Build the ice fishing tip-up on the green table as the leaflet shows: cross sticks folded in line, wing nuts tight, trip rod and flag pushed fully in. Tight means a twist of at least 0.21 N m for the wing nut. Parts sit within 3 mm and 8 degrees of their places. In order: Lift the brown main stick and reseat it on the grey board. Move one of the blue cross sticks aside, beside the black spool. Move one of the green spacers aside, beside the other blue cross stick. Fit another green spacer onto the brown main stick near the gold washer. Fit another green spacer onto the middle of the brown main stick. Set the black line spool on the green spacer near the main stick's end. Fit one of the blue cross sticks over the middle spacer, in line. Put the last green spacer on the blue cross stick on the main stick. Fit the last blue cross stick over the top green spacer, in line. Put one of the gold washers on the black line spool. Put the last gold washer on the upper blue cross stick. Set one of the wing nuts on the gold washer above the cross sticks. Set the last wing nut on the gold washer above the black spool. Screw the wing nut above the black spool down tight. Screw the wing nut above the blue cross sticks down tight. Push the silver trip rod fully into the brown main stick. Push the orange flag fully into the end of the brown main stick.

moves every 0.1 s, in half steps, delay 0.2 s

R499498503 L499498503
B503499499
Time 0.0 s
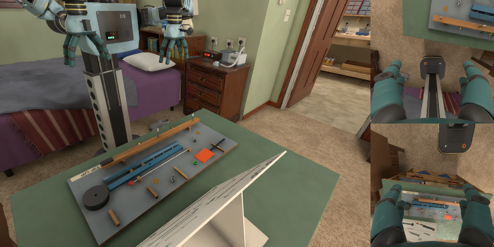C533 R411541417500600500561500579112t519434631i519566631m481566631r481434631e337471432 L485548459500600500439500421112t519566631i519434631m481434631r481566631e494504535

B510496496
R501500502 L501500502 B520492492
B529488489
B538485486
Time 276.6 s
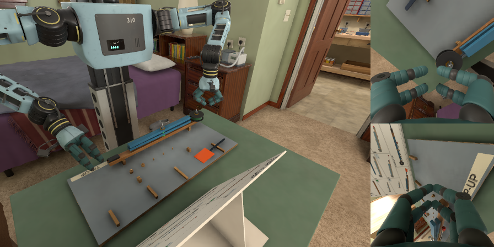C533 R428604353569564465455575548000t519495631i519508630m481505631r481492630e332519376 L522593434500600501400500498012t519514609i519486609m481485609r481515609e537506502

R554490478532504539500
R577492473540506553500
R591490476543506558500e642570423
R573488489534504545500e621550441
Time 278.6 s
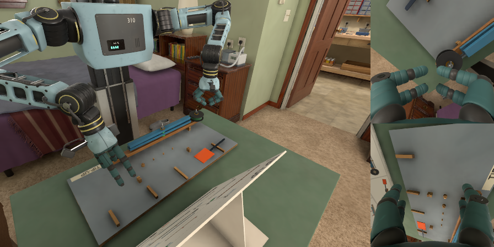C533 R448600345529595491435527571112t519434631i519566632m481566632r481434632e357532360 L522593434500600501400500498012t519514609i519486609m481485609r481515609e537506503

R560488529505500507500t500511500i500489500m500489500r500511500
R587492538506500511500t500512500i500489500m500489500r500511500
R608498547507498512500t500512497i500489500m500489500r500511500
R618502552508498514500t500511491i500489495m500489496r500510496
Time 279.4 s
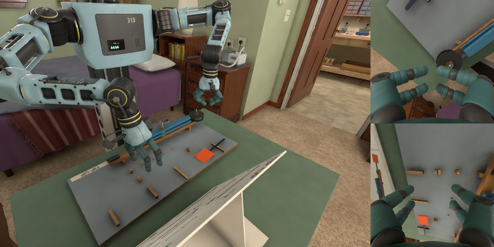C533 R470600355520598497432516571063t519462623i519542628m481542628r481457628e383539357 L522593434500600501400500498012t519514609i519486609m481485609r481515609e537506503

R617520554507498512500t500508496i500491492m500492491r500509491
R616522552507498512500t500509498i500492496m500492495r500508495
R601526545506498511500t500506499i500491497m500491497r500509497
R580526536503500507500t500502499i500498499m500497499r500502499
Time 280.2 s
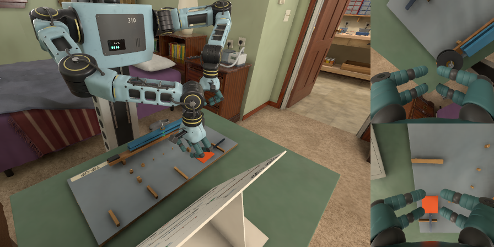C533 R505607370505600506429499571022t519482609i519521609m481521609r481478609e426541375 L523593434500600500400500498012t519514609i519486609m481485609r481515609e537506503

Ri500501502m500500502r500500502
Rt500496502
hold
hold
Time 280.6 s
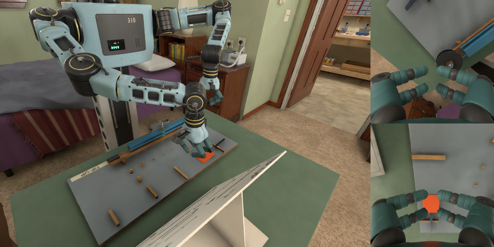C533 R506608371505600506429499571015t519485609i519516607m481517607r481484607e428541376 L522593434500600500400500498012t519514609i519486609m481485609r481515609e537506503

R496500500
R495498498
hold
R496498500
hold
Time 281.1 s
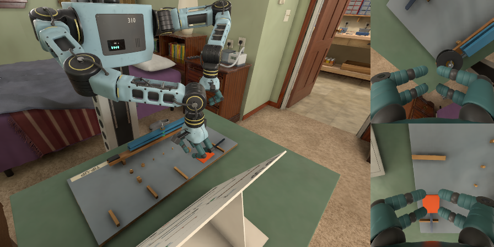C533 R506608370505600506429500571018t519483609i519517609m481517609r481483609e427541376 L523593434500600500400500498012t519514609i519486609m481485609r481515609e537506503

hold
B500502500
B500510500
B500524500
B500539500
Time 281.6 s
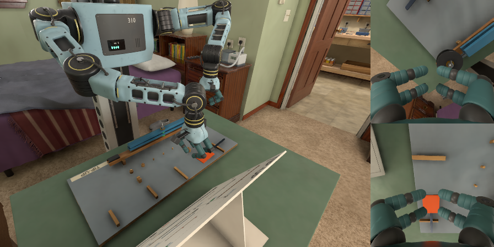C533 R506608370505600506429500571018t519483609i519517609m481517609r481483609e427541376 L523593435500600501400500498012t519514609i519486609m481485609r481515609e537506503

B500548500
B500551501
B500548501
B500539500
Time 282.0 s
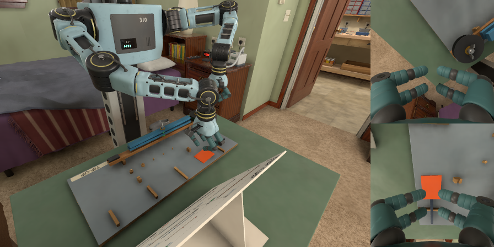C533 R518608382505600506429500571018t519483609i519517609m481517609r481483609e438541385 L535593446500600500400500498012t519514609i519486609m481485609r481515609e548507513

B500526500
hold
hold
hold
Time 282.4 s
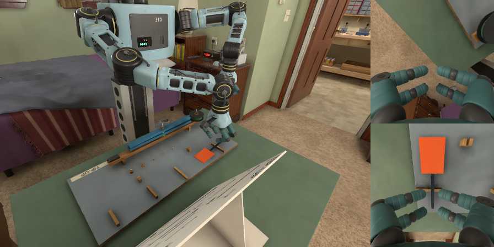C533 R529608392505600505429500571018t519483609i519517609m481517609r481483609e450542396 L546593456500600500400500497012t519514609i519486609m481485609r481515609e560506523

hold
hold
hold
hold
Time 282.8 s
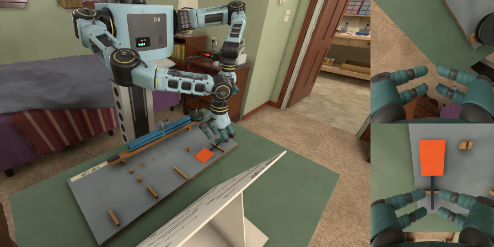C533 R528608391505600506429500571018t519483609i519517609m481517609r481483609e450542397 L545592455500600501400500497012t519514609i519486609m481485609r481515609e560506524

hold
R496502500
R499514503
R501528508498500501500
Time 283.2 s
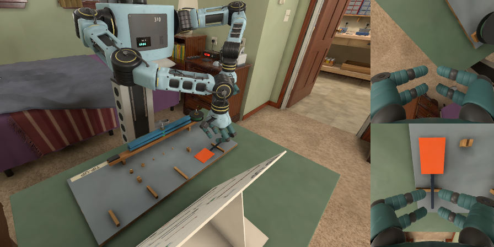C533 R529608392505600506429500571018t519483609i519517609m481517609r481483609e450541397 L545593456500600500400500497012t519514609i519486609m481485609r481515609e560506524

R501540508
R500542504
R499538503
R496530500
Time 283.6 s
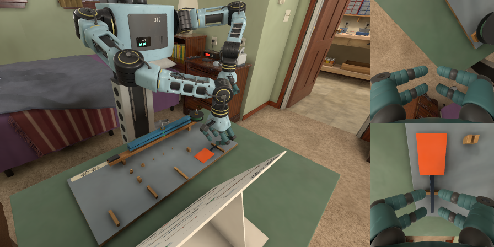C533 R529613392505600505429500571018t519483609i519517609m481517609r481483609e451543399 L546593456500600500400500497012t519514609i519486609m481485609r481515609e560506524

R496524501
R496520501
hold
hold
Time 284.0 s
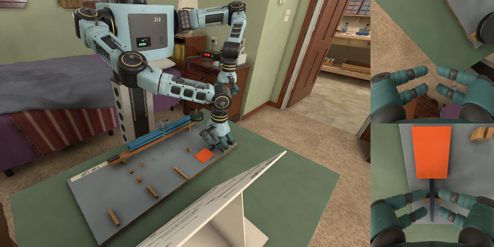C533 R529618393504600505429500571018t519483609i519517609m481517609r481483609e453545401 L545593456500600500400500497012t519514609i519486609m481485609r481515609e560506524

hold
hold
R496500500t500505500i500495500m500495500r500505500
hold
Rt500505500i500495500m500495500r500505500
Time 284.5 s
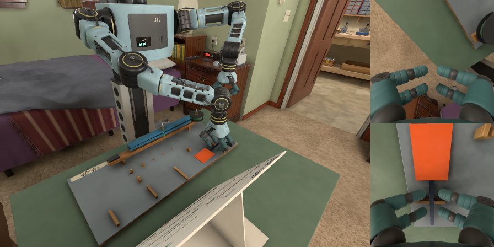C533 R529619393505600505429500571018t519483609i519517609m481517609r481483609e453545402 L545593456500600500400500497012t519514609i519486609m481485609r481515609e560506524

Rt500505500i500495500m500495500r500505500
Rt500505500i500495500m500495500r500505500
Rt500505500i500495500m500495500r500505500
Rt499500500i500499500m500499500r500503500
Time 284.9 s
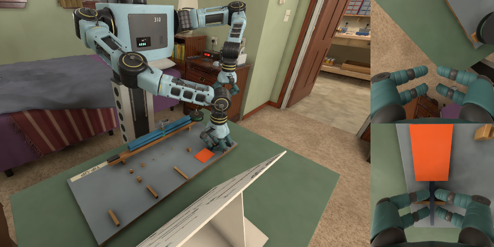C533 R529619392505600505429500571005t519490609i519511609m481511609r481489609e453546402 L545593456500600500400500497012t519514609i519486609m481485609r481515609e560506524

Rt500501499i500498498m500498498r500502498
Rt500501498i500496496m500496496r500503496
Rm500496497
R498498501i500498498m500497498r500502498
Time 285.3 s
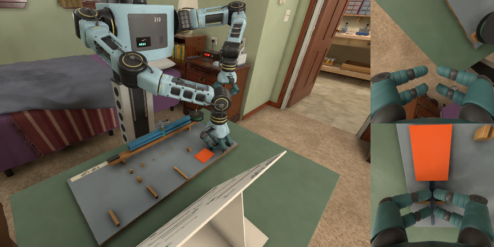C533 R529619392505600505429500571000t519492608i519508608m481509608r481492609e453545402 L545593456500600500400500497012t519514609i519486609m481485609r481515609e560506524

R498496501t500502500i500498499r500503499
R498492501
R496486501
R494478500t500501499
R486474497
R473472491
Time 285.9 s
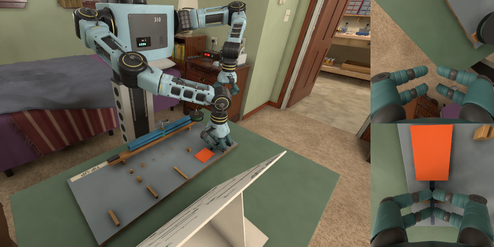C533 R529618392505600505429500571000t519493608i519508608m481508608r481493608e453545402 L546593456500600500400500497012t519514609i519486609m481485609r481515609e560506524

R444474476498500501500
R413474462499502503500
R385478451499502503500
R373480448499502503500e381492429
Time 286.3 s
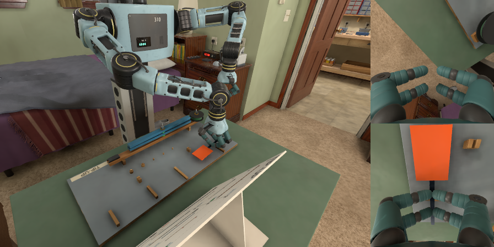C533 R526614391505600504429500571000t519493608i519508608m481508608r481493608e448545397 L546593456500600500400500497012t519514609i519486609m481485609r481515609e560506524

R368484445
R368486445500500504500
R365488444500500504500
R367488443500502504500
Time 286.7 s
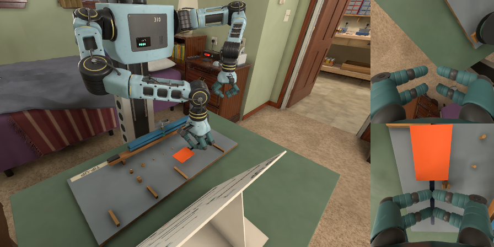C533 R507611383505600502430502572000t519493608i519508608m481508608r481493608e428544384 L545593456500600500400500497012t519514609i519486609m481485609r481515609e560506524

R367490443500502504500
R368492445500502504500
R367492443
R365492444498500505500
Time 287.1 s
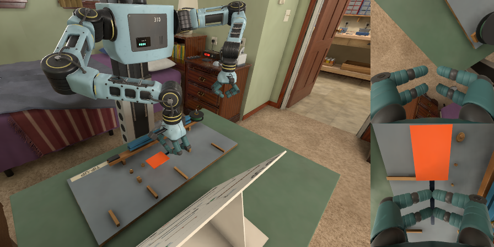C533 R485609373503600502431501572000t519493608i519508608m481508608r481493608e408542379 L545593456500600500400500497012t519514609i519486609m481485609r481515609e560507524

R367492443
R368494445497502503500
R368496445
R368496445497502503500
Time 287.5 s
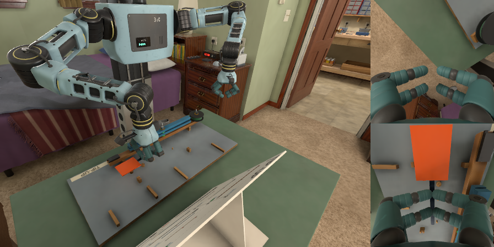C533 R464608364502600500431501572000t519493608i519508608m481508608r481493608e389537380 L545593456500600500400500497012t519514609i519486609m481485609r481515609e560507524

R370498444
R375500447498502505500
R391506456
R414510466
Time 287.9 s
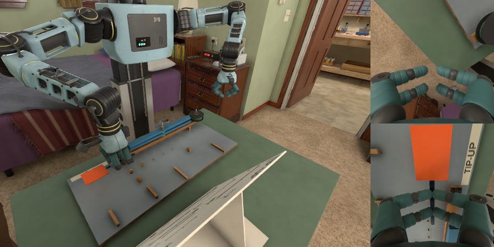C533 R442607354501600499432501573000t519493608i519508608m481508608r481493608e374530384 L545593456500600501400500497012t519514609i519486609m481485609r481515609e560507524

R447510479
R475504490
R491500499498500501500r500503498
hold
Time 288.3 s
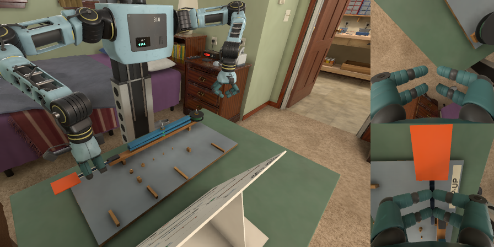C533 R426609347499600499432500573000t519493608i519508608m481508608r481493608e367526387 L545592456500600501400500497012t519514609i519486609m481485609r481515609e560507524

R499498503
hold
hold
hold
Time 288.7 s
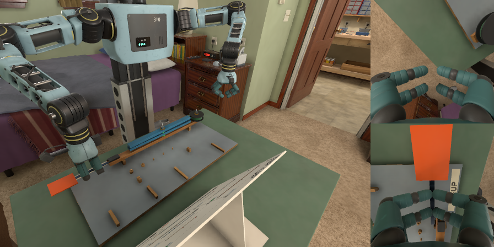C533 R425609347499600498432501573000t519493608i519508608m481508608r481493608e366526388 L545593456500600501400500497012t519514609i519486609m481485609r481515609e560507524

R503498503
hold
R503498503
hold
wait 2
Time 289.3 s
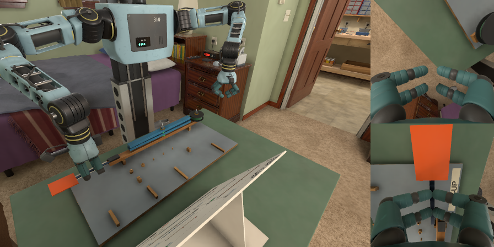C533 R426609347499600498432501573000t519493608i519508608m481508608r481493608e367526388 L545593456500600501400500497012t519514609i519486609m481485609r481515609e560507524

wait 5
R489502511
R479506519497502499500r500503497
R472512521
R473514519
R482514513498500501500
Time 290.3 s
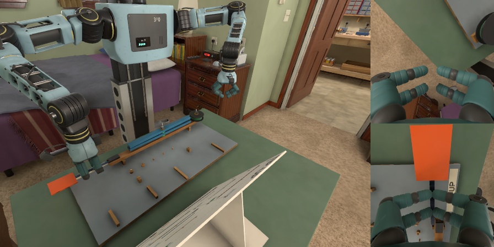C533 R424610349499600497433501574000t519493608i519508608m481508608r481493608e366526388 L545593455500600501400500497012t519514609i519486609m481485609r481515609e560507524

R493510511r500503498
hold
hold
hold
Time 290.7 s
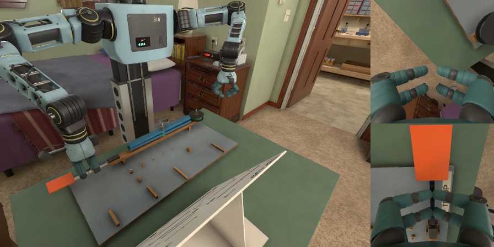C533 R421612351499600496433502574000t519493608i519508608m481508608r481493608e363524390 L545593456500600501400500497012t519514609i519486609m481485609r481515609e560507524

hold
R502498506
R505500507
R507500508499502498500i500497498
R504502505
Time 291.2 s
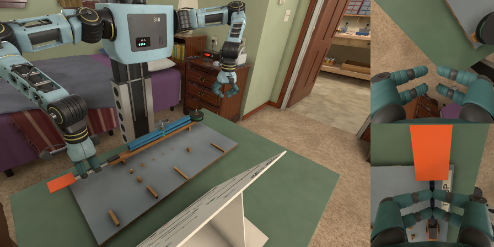C533 R422612351499600496433502574000t519493608i519508608m481508608r481493608e363524390 L545593456500600501400500497012t519514609i519486609m481485609r481515609e560507524

R501502504
R499502503500500500500
R502502506
R505502509m500498499
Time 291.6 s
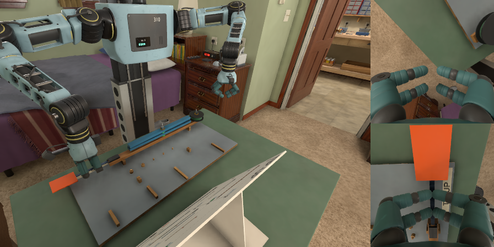C533 R422613352500600496433502575000t519493608i519508608m481508608r481493608e363524390 L545593456500600501400500497012t519514609i519486609m481485609r481515609e560507524

R511500511502500499500
R514500514501500497500
R518498519503500497500i500499499r500502498
R521498522r500502499
